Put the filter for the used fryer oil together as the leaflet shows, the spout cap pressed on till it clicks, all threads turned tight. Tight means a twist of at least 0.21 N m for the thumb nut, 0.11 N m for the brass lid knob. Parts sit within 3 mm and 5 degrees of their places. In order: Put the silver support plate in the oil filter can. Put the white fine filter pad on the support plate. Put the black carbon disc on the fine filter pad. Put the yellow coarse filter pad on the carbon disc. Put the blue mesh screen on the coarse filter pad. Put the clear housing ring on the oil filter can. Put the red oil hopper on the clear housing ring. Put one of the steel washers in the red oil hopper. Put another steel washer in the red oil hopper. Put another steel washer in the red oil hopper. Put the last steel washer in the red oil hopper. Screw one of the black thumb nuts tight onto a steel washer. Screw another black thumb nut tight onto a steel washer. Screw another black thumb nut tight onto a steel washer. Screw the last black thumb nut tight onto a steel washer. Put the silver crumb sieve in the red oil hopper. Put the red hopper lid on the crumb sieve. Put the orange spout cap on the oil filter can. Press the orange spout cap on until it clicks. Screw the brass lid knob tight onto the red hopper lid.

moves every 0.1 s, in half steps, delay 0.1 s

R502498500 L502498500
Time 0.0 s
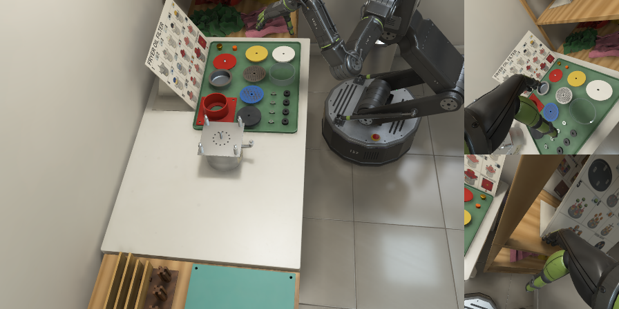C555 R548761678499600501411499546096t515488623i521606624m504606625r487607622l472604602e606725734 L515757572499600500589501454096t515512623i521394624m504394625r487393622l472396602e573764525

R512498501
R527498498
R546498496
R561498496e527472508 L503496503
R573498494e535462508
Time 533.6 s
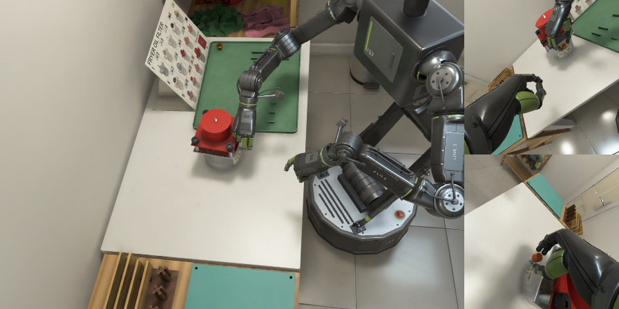C555 R484801474487599500488498401027t515526625i524568625m506568625r490541563l478540557e524771565 L531783427500600500598500481000t533422595i529391622m505460564r490462558l478463555e619759389

R514486520
R516496520r500499501l501500501
R512504517r500499501
R506508510
R501508502r500500501
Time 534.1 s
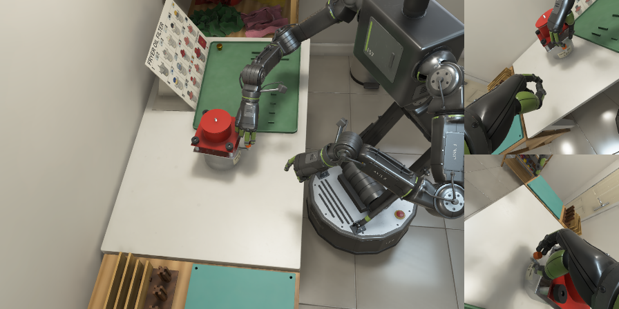C555 R487798478486599499488498401027t515526625i524568625m506568625r490541565l479539559e525771569 L531783427500600500598500481000t533422595i529391622m505460564r490462558l478463555e619759389

R502510500
R501512502
R501516504
R503520505m501502502
R503524507m501503503
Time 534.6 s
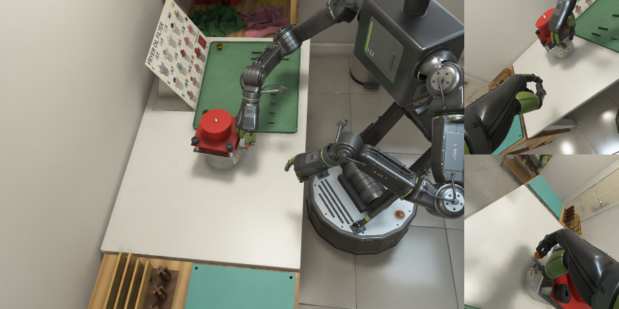C555 R487800478486599498488496401026t515526625i524568625m506566623r490540566l479540559e525771569 L531783427500600500598500481000t533422595i529391622m505460564r490462558l478463555e619759389

R503526507m501504504
R503526507m501506505
R502526509m501507505
Rm501509506
Rm500511507
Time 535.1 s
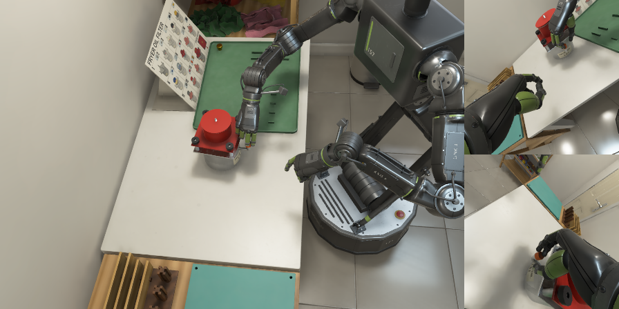C555 R487800477485599497488495401024t515526625i524568625m506563622r490540566l479540559e526772569 L531783427500600500598500481000t533422595i529391622m505460564r490462558l478463555e619759389

Rm500512507
Rm500513507
Rm501514507
Rm501515507
R502522509m501515507
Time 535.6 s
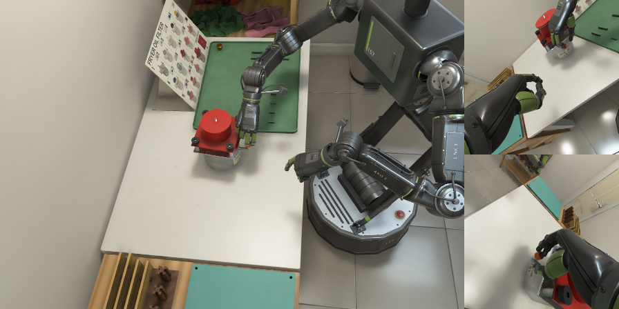C555 R487800477485599497488495401025t515526625i524568625m506564623r490540566l479540559e526772569 L531783427500600500598500481000t533422595i529391622m505460564r490462558l478463555e619759389

R502512509m501516507
R503502507m501516507
R501492502m501516506
R497486495
R490490483
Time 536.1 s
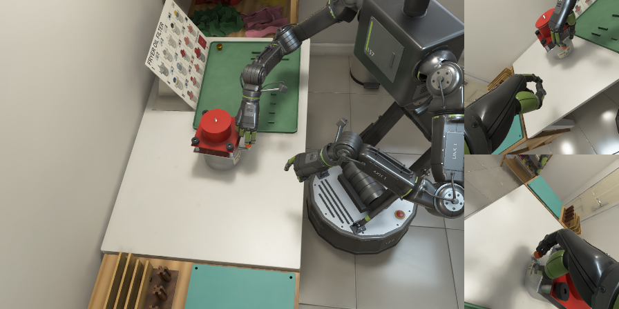C555 R487798479486599499488497401029t515526625i524568625m507572629r490540566l479540559e525771570 L531783427500600500598500480000t533422595i529391622m505460564r490462558l478463555e619759389

R487496476m499494497
R491508484m499489496
R497516495m499488495
R500520502
R501518502
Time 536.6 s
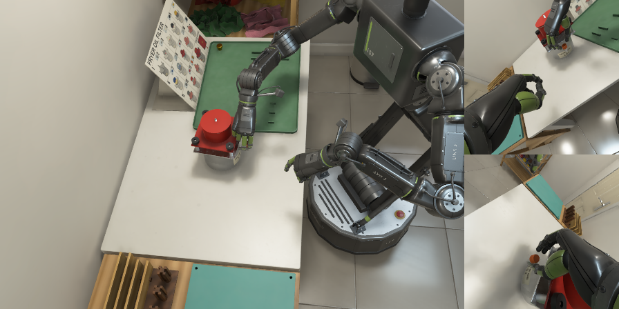C555 R484800474487599499488498401028t515526625i524568625m506571627r490540566l479540559e524770565 L531783427500600500598500481000t533422595i529391622m505460564r490462558l478463555e619759389

hold
hold
R501498502t500503500i499497500m500498500
Rt500505500i499495500m500495500
Rt500506500i500495500
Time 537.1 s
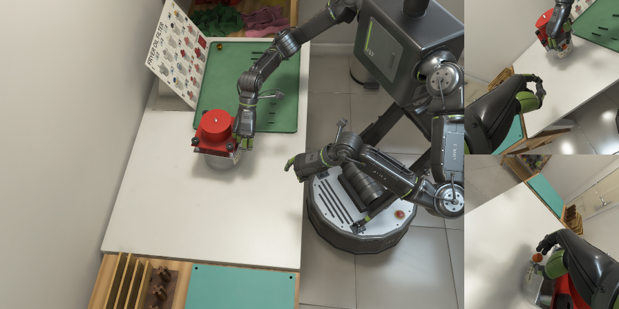C555 R484802474487599499488498401026t515526625i524567625m506568625r490540566l479540559e524771565 L531783427500600500598500481000t533422595i529391622m505460564r490462558l478463555e619759389

Rt500505500i500495500m500495500
Rt500505500i500495500m500495500
Rt500502499i500499499m500500499r500500499
Rr500500498l500500499
Rm500502500
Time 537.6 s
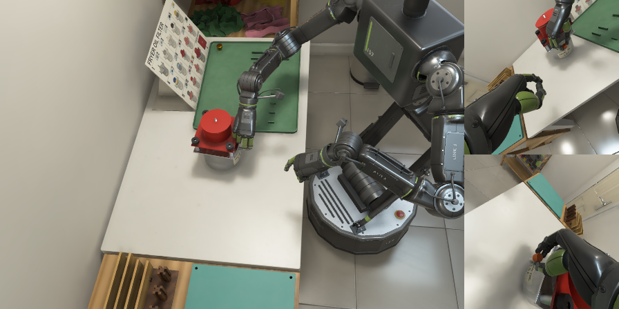C555 R484802474487599499488498401015t515531625i524562626m506561625r490540566l479540559e524771565 L531783427500600500598500481000t533422595i529391622m505460564r490462558l478463555e619759389

hold
Rt501502500i499498500r500500499l500500499
Rm500499500
R500496500
R500492500
R502490500t500502499
R501490502
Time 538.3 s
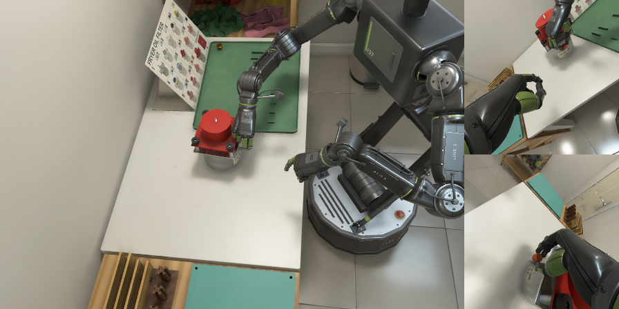C555 R484802474487599500488498401017t515531625i524563626m506562625r490540564l478540557e524771565 L531783427500600500598500481000t533422595i529391622m505460564r490462558l478463555e619759389

R501492502
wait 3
Rt500501500
Ri500499500
Rt500498500i500502500m500502500
Rt500496500i500504500m500504500
Rt500494500i500506500m500506500
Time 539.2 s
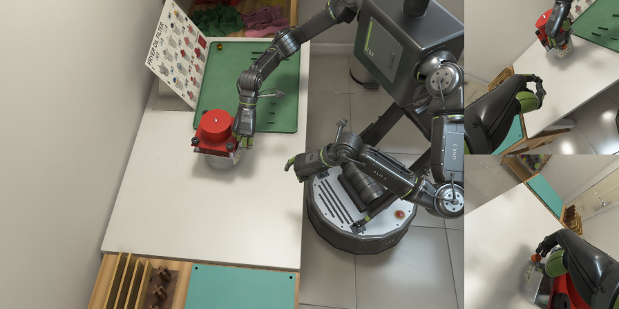C555 R484801474487599499488498401017t515531624i524564626m506562625r490540564l479540557e524771565 L531783427500600500598500481000t533422595i529391622m505460564r490462558l478463555e619759389

Rr500500501l500500501
Ri500502500m500503500r500500502
hold
Rl500500501
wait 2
R501480502
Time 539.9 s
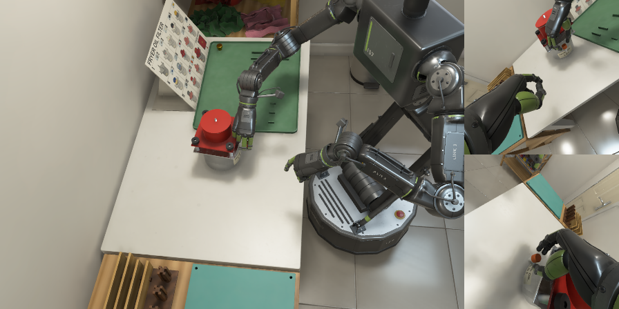C555 R484801474487599499488498401029t515525624i524569626m506569625r490540566l478540559e524771565 L531783427500600500598500481000t533422595i529391622m505460564r490462558l478463555e619759389

R501462502t500494500i500505500m500506500
R499442504500508500500t500493500i500507500m500507500
R498426510500518500500
R495410530500524498500m500503500
R490406551500528498500
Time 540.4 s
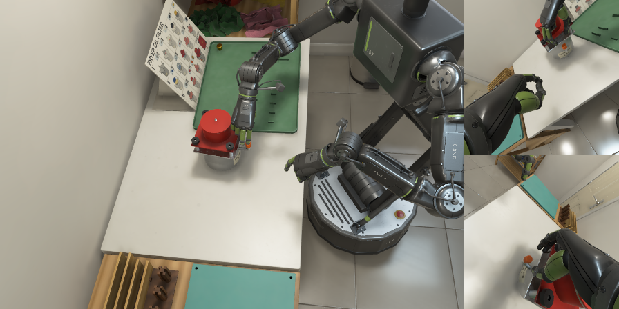C555 R484789475487599500482498402041t515519624i524575626m506575625r490540566l478540559e521767565 L531783427500600500598500481000t533422595i529391622m505460564r490462558l478463555e619759389

R484418578499532498500
R481440600499532498500
R477468616501532496500
R476490622501532496500
R476506620499532498500
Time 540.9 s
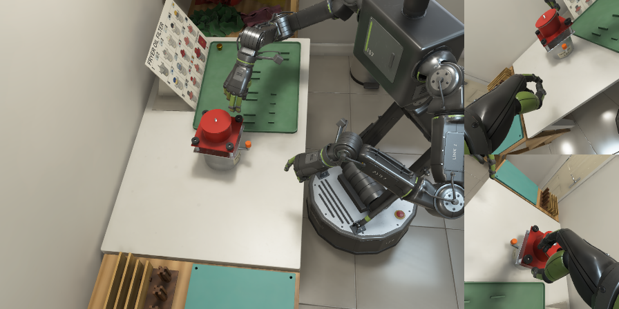C555 R479771498489599503454498411043t515518624i524576626m506576625r490540566l478540559e520761579 L531783427500600500598500481000t533422595i529391622m505460564r490462558l478463555e619759389

R476514620500532498500e544496586
R477522618500532498500e549494581
R477528618500532498500
R477528618500532498500
R477528616499532498500
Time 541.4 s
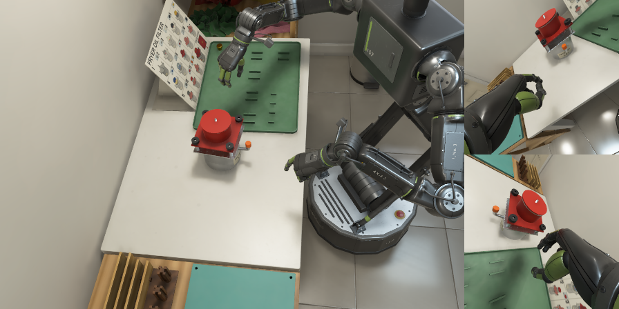C555 R472776531493600504429498429043t515518624i524576626m506576625r490540566l478540559e533759603 L531783427500600500598500481000t533422595i529391622m505460564r490462558l478463555e619759389

R475528615499532498500
R475528615500532498500
R477528616500532500500e548482542
R478528614498532500500
R477528616498532500500
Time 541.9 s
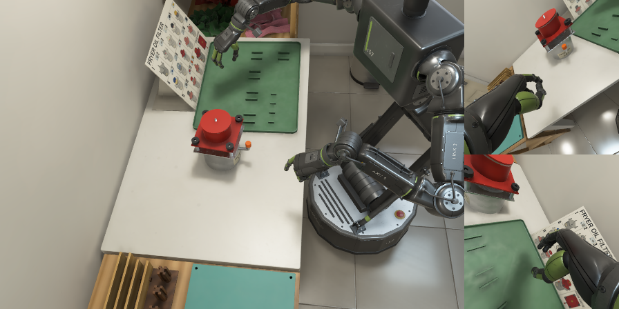C555 R465785563496600504411499454043t515518624i524576626m506576625r490540566l478540559e547752619 L531783427500600500598500481000t533422595i529391622m505460564r490462558l478463555e619759389

R475528615500532500500
R474528619500534500500
R477528618498534500500
R477530618498532500500
R477530616500532500500
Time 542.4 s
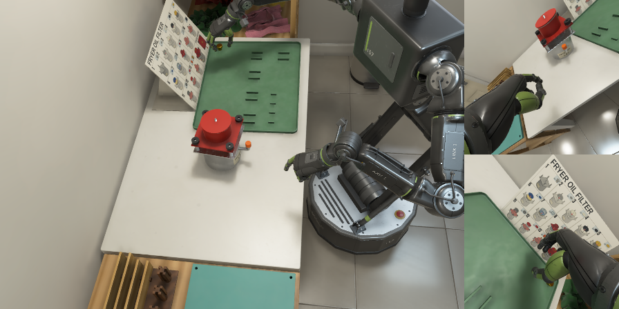C555 R458793595499600502401499484043t515518624i524576626m506576625r490540566l478540559e555752623 L531783427500600500598500481000t533422595i529391622m505460564r490462558l478463555e619760389

R477534616500534500500
R479540608500532500500
R483554591500530500500
R486562569500526502500
R492562541500522502500
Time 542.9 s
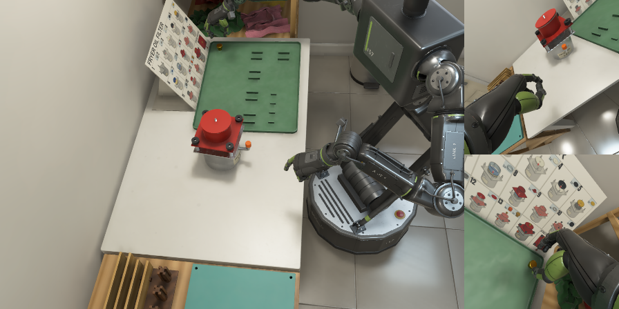C555 R452805625500600501401500514043t515518624i524576626m506576625r490540566l478540559e552754621 L531783427500600500598500481000t533422595i529391622m505460564r490462558l478463555e619759389

R497552520500516500500
R499532506500510500500
R500512500
R502502499
hold
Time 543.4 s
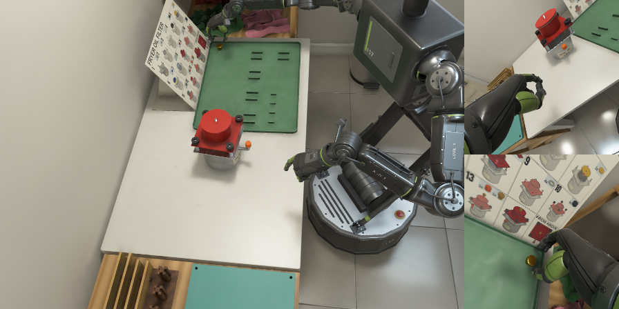C555 R451817632500600500404500527043t515518624i524576626m506576625r490540566l478540559e549759616 L531783427500600500598500481000t533422595i529391622m505460564r490462558l478463555e619759389

hold
hold
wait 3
R503496495
hold
hold
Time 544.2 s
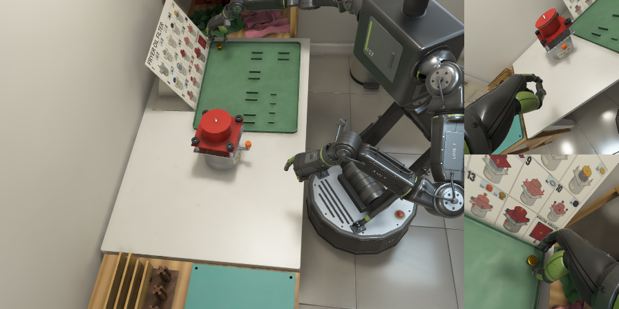C555 R451818631500600500404500527043t515518624i524576626m506576625r490540566l478540559e550759616 L531783427500600500598500481000t533422595i529391622m505460564r490462558l478463555e619759389

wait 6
R503508497
R503518497
R503524497500502500500
R503524497
R502520499
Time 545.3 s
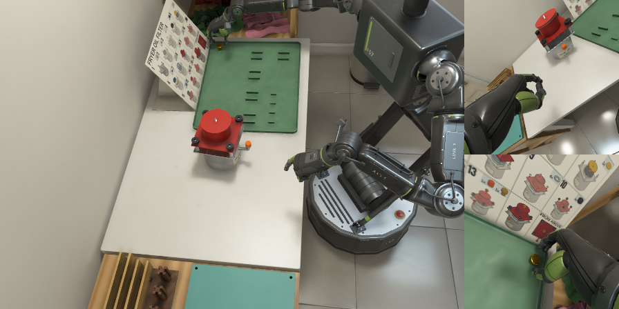C555 R451821631500600500404500527043t515518624i524576626m506576625r490540566l478540559e549761615 L531783427500600500598500481000t533422595i529391622m505460564r490462558l478463555e619759389

R502516500
R502508499
hold
hold
Rt500507500i500493500m500494500
Rt500512500i500487500m500488500
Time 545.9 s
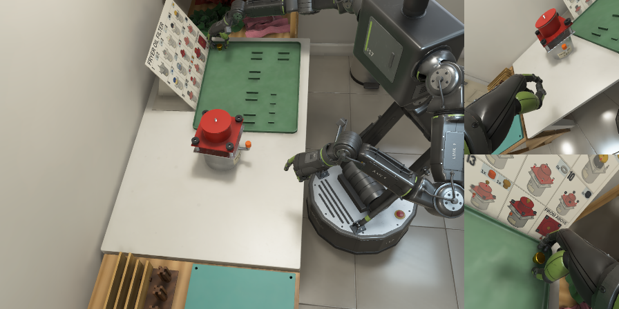C555 R451826630500600500404500528043t515518624i524576626m506576625r490540566l478540559e549763613 L531783427500600500598500481000t533422595i529391622m505460564r490462558l478463555e619759389

Rm500488500
Rt501507499i500496499m500497499l501500500
Rt502516495i499492497m500494497r500500497l501500498
Rt502520494i499490497m500493497
Rm500492497r500500497l501500497
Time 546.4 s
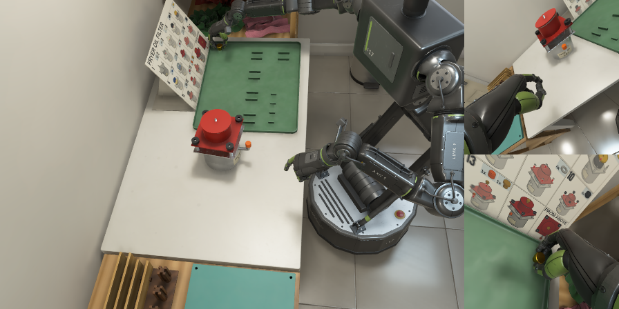C555 R451826630500600500404500528022t515529624i524566625m506566625r490540565l479540559e549763613 L531783427500600500598500481000t533422595i529391622m505460564r490462558l478463555e619759389

Ri498489497m500492497r500500497
Rt502516495i498490497l500500498
Rt502514496i498491497m500493498r500500497l500500498
Rt501513496i498492497m500494498r500500497l500500498
R502494499t501511497m499495499l500501498 L502496500
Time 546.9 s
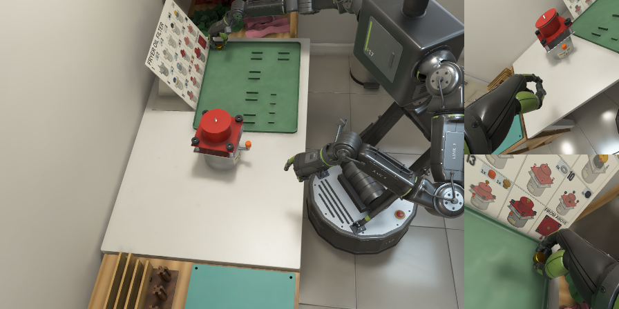C555 R451826630500600500404500528020t515530624i524565625m506565624r490540561l479540555e549763613 L531783427500600500598500481000t533422595i529391622m505460564r490462558l478463555e619759389

R502480499i499493498r500501497l500501498 L493490504501504504500
R502462499500496502500l500501498 L481486512502508509500
R503442495500488502500 L464484522503512513500
R503424488500480500500t501511497r499501499l500501499 L448486531504518517500
R502408472500474498500 L431490541507522524500
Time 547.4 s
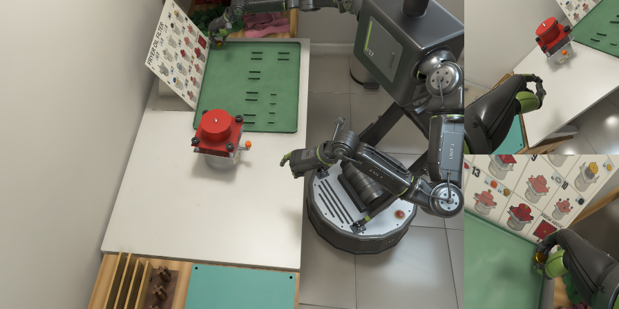C555 R451819630499600500403500524020t515530624i524565625m506565625r491541557l478541552e550760616 L526781430494600502597506475000t533422595i529391622m505460564r490462558l478463555e615761390

R503400453500468500500 L417492548510526527500
R506402431500464500500t501510497m501496498r500502499 L410490553514528530500
R506412413500464500500 L405490554516530530500
R507428399500464500500 L403492556516530530500
R507438389498462500500 L403492556518530529500
